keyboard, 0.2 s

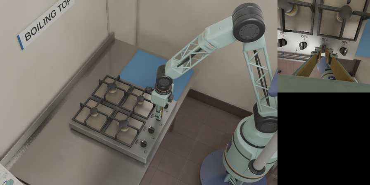R 168 1456 1019, 0 100 0, 45 0 90, 15. Camera 2376, 3 78 63, 100 -3 0

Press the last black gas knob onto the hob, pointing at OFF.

> z9
